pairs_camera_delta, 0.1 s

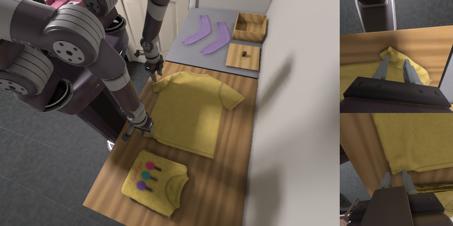R -115 87 740, 6 48 88, 95 25 -20, 32. L -72 -204 870, 8 49 87, 56 -74 36, 40. Base. Camera 728, -7 -48 -87

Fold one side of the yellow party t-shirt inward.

R: position x=+0 y=+0 z=+0 rotation rx=-0.3 ry=+0.1 rz=-0.3 | L: position x=-2 y=+5 z=+3 rotation rx=+0.4 ry=+4.4 rz=+7.2 | base forward=+0 left=+0 turn_left=+0.0
